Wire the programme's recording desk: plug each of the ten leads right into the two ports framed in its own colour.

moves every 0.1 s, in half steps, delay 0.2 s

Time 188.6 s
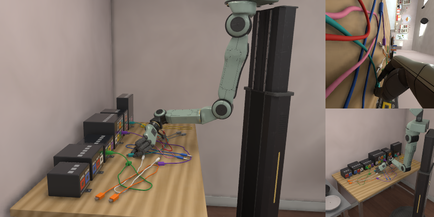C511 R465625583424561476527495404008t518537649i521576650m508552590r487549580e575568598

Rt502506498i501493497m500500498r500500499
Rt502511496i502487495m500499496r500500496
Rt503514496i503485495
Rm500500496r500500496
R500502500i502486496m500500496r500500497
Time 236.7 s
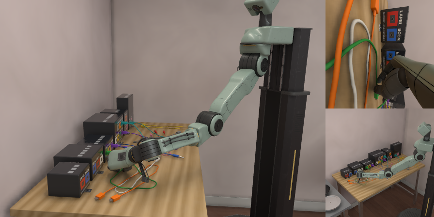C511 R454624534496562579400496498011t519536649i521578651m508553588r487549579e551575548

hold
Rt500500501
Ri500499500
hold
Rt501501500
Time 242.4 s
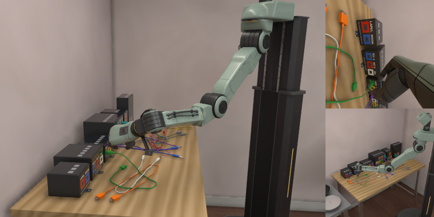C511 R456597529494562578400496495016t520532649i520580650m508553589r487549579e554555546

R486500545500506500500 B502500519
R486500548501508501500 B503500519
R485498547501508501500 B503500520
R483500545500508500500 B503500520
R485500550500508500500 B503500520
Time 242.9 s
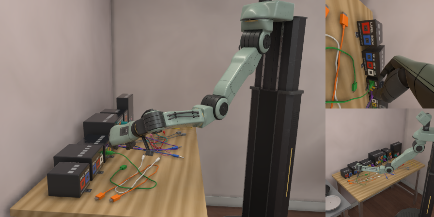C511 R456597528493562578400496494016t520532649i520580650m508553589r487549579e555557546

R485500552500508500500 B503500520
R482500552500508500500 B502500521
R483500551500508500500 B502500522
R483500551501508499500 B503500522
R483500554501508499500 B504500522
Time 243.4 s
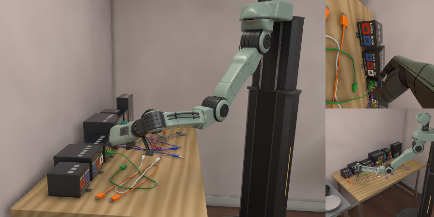C511 R457597528493562578400496494016t520532649i520580650m508553589r487549579e555558545

R480498554501508501500 B503500522
R480500557501510501500 B503500523
R483500557500510500500 B503500523
R483500557500508500500 B503500523
R480500557500508500500 B503500524
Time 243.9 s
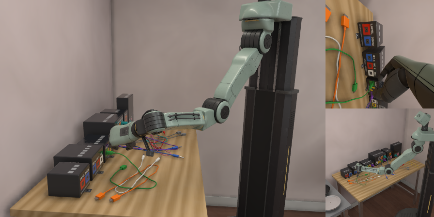C511 R457597527493562578400496494016t520532649i520580650m508553589r487549579e556560544

R479500558500510500500 B503500524
R480500559500510500500 B503500524
R479500561500508500500 B504500524
R480498559501508501500 B504500524
R480498559501510501500 B503500524
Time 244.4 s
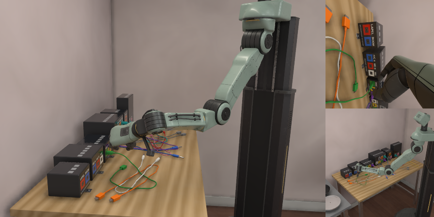C511 R457597527493562578400496494016t520532649i520580650m508553589r487549579e557561543

R479500561500510500500 B503500525
R479500561500510500500 B503500525
R479500561500510500500 B504500525
R479500564500510500500 B504500524
R478500562501510501500 B503500525
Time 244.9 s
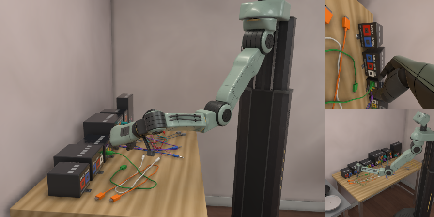C511 R457597527492562578400496493016t520532649i520580650m508553589r487549579e558562542

R479500561501510501500 B503500525
R482498561500510500500 B503500525
R480498562500510500500 B504500525
R478500562500508500500 B504500525
R478500562500508500500 B503500525
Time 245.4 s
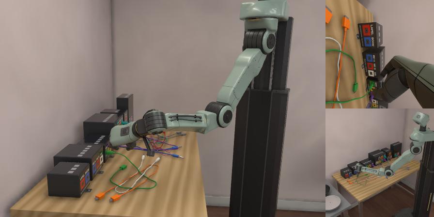C511 R457597527492562578400496494016t520532649i520580650m508553589r487549579e558563541

R479500564500510500500 B503500525
R479500564501510501500 B504500525
R480500562503510500500 B504500524
R479500561501510499500 B503500524
R479500561500510500500 B503500524
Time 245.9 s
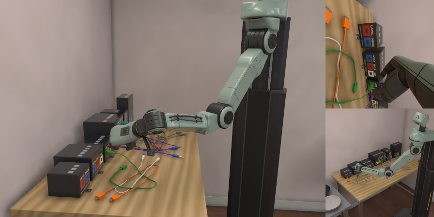C511 R457597527492562578400496493016t520532649i520580650m508553589r487549579e559564540

R479498561500510500500 B503500524
R479498561500510500500 B503500524
R480500559501510501500 B503500524
R480502559501508501500 B504500524
R479500558500508500500 B504500524
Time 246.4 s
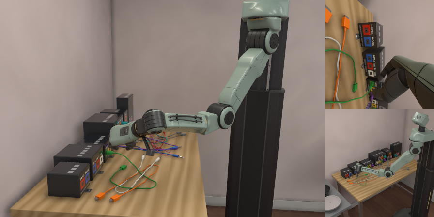C511 R457597527493562578400496494016t520532649i520580650m508553589r487549579e560564538

R480498559500510500500 B503500523
R480498559500510500500 B503500523
R480500559500510500500 B503500523
R480500557500508500500 B503500523
R480500557500508500500 B503500522
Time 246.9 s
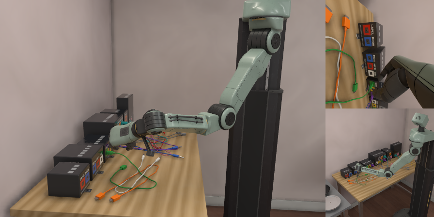C511 R457597527493562578400496494016t520532649i520580650m508553589r487549579e561565537

R480498557501510501500 B503500521
R482498555501510501500 B503500521
R482500555500508500500 B503500521
R482500552500508500500 B503500521
R483500551500508500500 B503500520
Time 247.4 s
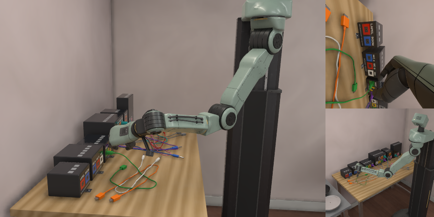C511 R457597527493562578400496494016t520532649i520580650m508553589r487549579e561565536

R483500551500508500500 B502500520
R483500551500508500500 B502500519
R482498550500508500500 B503500519
R483500548500506500500 B503500519
R486500545501506501500 B502500518
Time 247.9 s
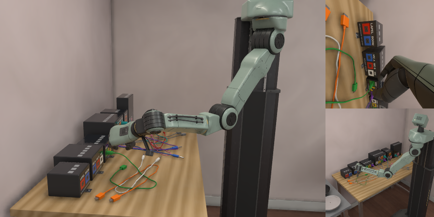C511 R456597528493562578400496494016t520532649i520580650m508553589r487549579e562564535

R485500547501508501500 B502500517
R485500547500508500500 B503500517
R485500544500506500500 B503500517
R486500540500506500500 B502500516
R487500541500506500500 B502500516
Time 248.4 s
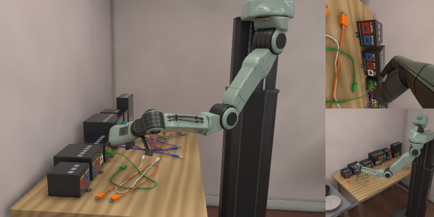C511 R456597528493562578400496494016t520532649i520580650m508553589r487549579e562564535

R487498541500506500500 B502500515
R487498541500506500500 B502500514
R487500538500506500500 B502500514
R487500535500506500500 B502500514
R487500533501506501500 B502500513
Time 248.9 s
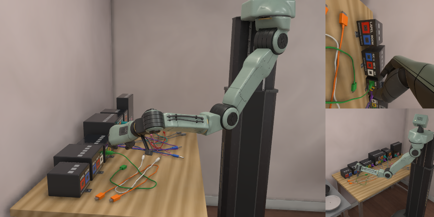C511 R456597529493562578400496494016t520532649i520580650m508553589r487549579e563564534

R489500534501506501500 B501500512
R490498533500506500500 B501500511
R490498530 B502500510
R490500530500504500500 B502500510
R492500525500504500500 B501500510
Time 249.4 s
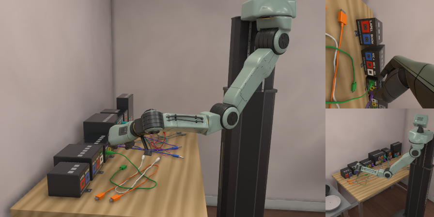C511 R455597530494562579400496495016t520532649i520580650m508553589r487549579e563563534

R493498524500504500500 B501500509
R492500525500504500500 B501500508
R492500523500504500500 B501500508
R494500520 B501500507
R496500518500504500500 B501500506
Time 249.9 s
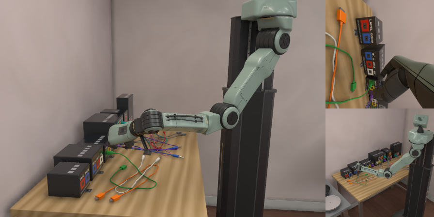C511 R455597531494562578400496496016t520532649i520580650m508553589r487549579e563563533

R496500518 B501500506
R493498516 B501500506
R496500513500502500500 B500500504
R496500513 B500500503
R496500513500502500500 B501500503
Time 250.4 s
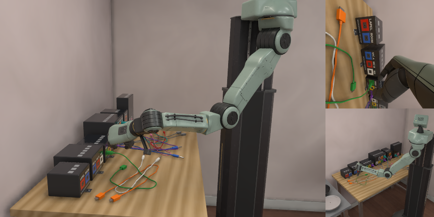C511 R455597531494562578400496496016t520532649i520580650m508553589r487549579e563563533

R497500508 B501500503
R497498506
R499498507500502500500
R499500507
R497500506
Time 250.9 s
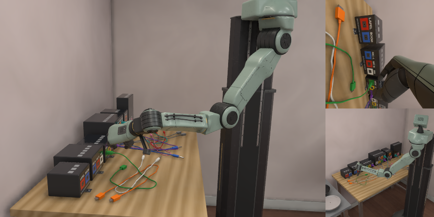C511 R455597532495562579400496496016t520532649i520580650m508553589r487549579e563563533

hold
R500500503 B500500498
B500500497
R500500500 B500500496
R501498496 B501500496
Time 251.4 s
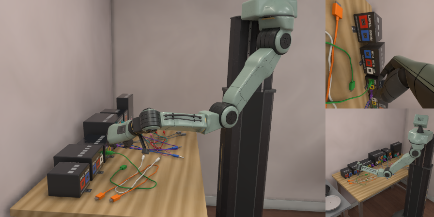C511 R454597534496562579400496497016t520532649i520580650m508553589r487549579e562563534

R503498494 B501500496
R503500492501498501500 B501500495
R504500490 B500500494
R504500490500498500500 B500500494
R504500490 B501500494
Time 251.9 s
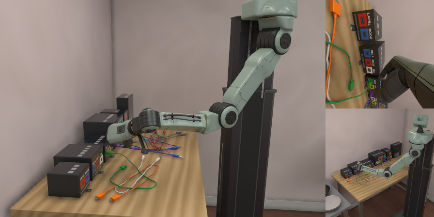C511 R454597535496561579400496498016t520532649i520580650m508553589r487549579e562563534

R504500490500498500500 B501500493
R506500486500496500500 B501500492
R506500486 B501500492
R506500486500498500500 B501500491
R506500483500496500500 B501500490
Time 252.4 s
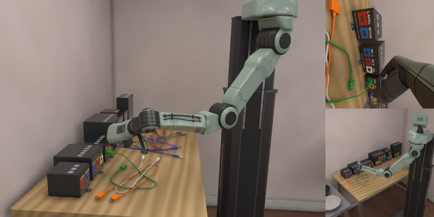C511 R454597535496561579400496498016t520532649i520580650m508553589r487549579e562563534

R507500482 B501500490
R507498482500496500500 B501500489
R508498480500496500500 B502500489
R508500480499496501500 B502500488
R507502476500496500500 B501500488
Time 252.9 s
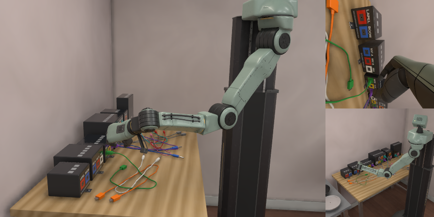C511 R453597536497561579400496499016t520532649i520580650m508553589r487549579e561564535

R508502475500496500500 B501500487
R510498476500494500500 B502500487
R510500476500494500500 B502500486
R510500473500496500500 B502500485
R511498472500496500500 B502500485
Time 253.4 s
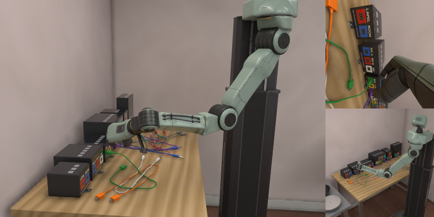C511 R453597537497562579400496499016t520532649i520580650m508553589r487549579e562565534

R510498470500494500500 B502500485
R510500470499494499500 B502500484
R513500470499494499500 B502500483
R513500467500494500500 B502500483
R511500466500494500500 B502500483
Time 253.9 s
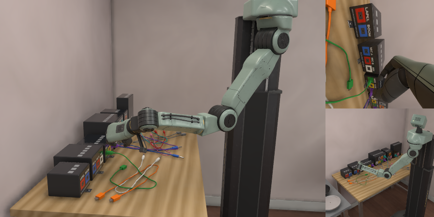C511 R453597538498562578400496500016t520532649i520580650m508553589r487549579e561566534

R513500467500494500500 B502500482
R513500465500492500500 B502500482
R514500463500492500500 B502500481
R514500463500492500500 B502500481
R514500463500494500500 B503500481
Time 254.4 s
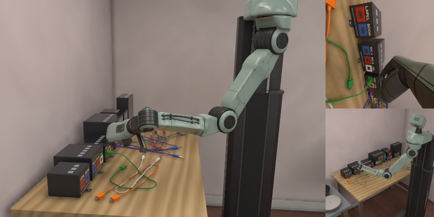C511 R453597538497562579400496500016t520532649i520580650m508553589r487549579e561567534

R513500462500494500500 B503500480
R513500459500492500500 B502500479
R514500460500492500500 B502500479
R515500459500492500500 B503500479
R515500459500492500500 B503500479
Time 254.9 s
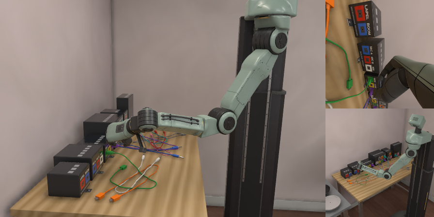C511 R453597539498562579400496501016t520532649i520580650m508553589r487549579e561569534

R515500456500492500500 B502500479
R515498456500492500500 B502500478
R515498456500490500500 B503500478
R515500456500490500500 B503500478
R515502453500492500500 B503500477
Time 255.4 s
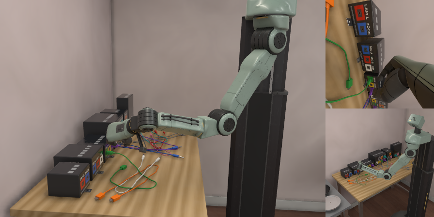C511 R453597539498562579400495501016t520532649i520580650m508553589r487549579e561570534

R517500455500492500500 B503500477
R515500456499492499500 B503500477
R517500455499490499500 B503500476
R517500455500490500500 B503500476
R517500452500492500500 B503500476
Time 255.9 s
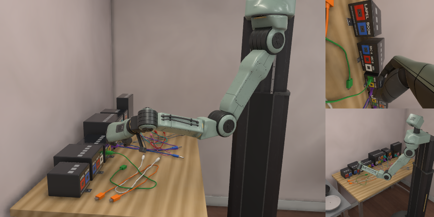C511 R453597539498562579400496501016t520532649i520580650m508553589r487549579e561572534

R517500449500492500500 B503500476
R517500449500490500500 B503500476
R517500452500490500500 B503500476
R517500452500490500500 B503500476
R518500450500490500500 B503500475
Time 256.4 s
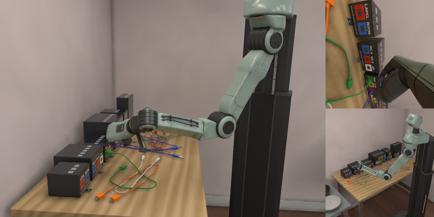C511 R453597539498562579400495501016t520532649i520580650m508553589r487549579e560573534

R518500450500492500500 B503500475
R518500450499492499500 B503500475
R517500449499490499500 B503500475
R517500449500490500500 B503500475
R517500449500490500500 B503500475
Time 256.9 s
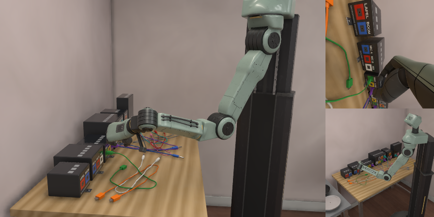C511 R453597539498562579400496501016t520532649i520580650m508553589r487549579e560575535

R517500449500490500500 B503500475
R518500450500490500500 B503500475
R520500449500490500500 B503500475
R518500448500490500500 B503500475
R517500449500490500500 B503500475
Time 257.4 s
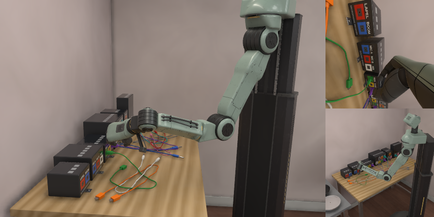C511 R453597539498562579400495501016t520532649i520580650m508553589r487549579e560576535

R517500449499490499500 B503500475
R518500450499490499500 B503500475
R518500450500490500500 B503500476
R518500448500490500500 B503500476
R518500448500492500500 B503500475
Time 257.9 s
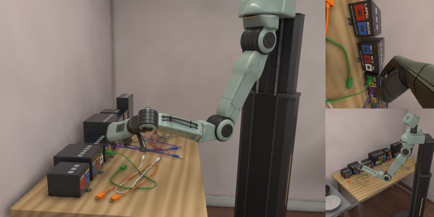C511 R453597539498562579400496501016t520532649i520580650m508553589r487549579e559577536

R517500452500492500500 B503500475
R517500452500490500500 B503500476
R517500449500490500500 B503500476
R517500449500490500500 B503500476
R517500452499490499500 B503500476
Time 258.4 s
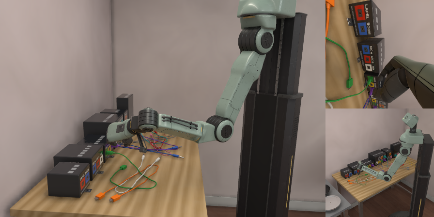C511 R453597539498562579400495501016t520532649i520580650m508553589r487549579e559578536

R517500452499490499500 B503500477
R517500452500492500500 B503500477
R517500452500492500500 B503500477
R517500452500490500500 B502500477
R515500453500490500500 B502500477
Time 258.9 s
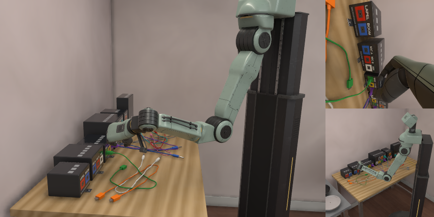C511 R453597538498562579400496501016t520532649i520580650m508553589r487549579e558579537

R517500455500492500500 B503500478
R517500455499492499500 B503500478
R515500453499492499500 B503500478
R515500456500492500500 B503500479
R517500455500490500500 B503500479
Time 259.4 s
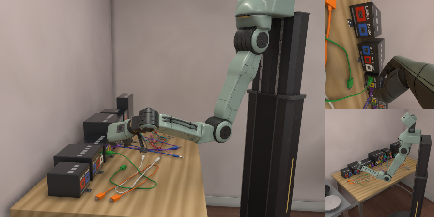C511 R453597538498562579400496500016t520532649i520580650m508553589r487549579e558579538

R515500456500490500500 B502500479
R514500458500492500500 B502500480
R514500458500492500500 B502500480
R514500458500492500500 B503500480
R515500459499492499500 B503500481
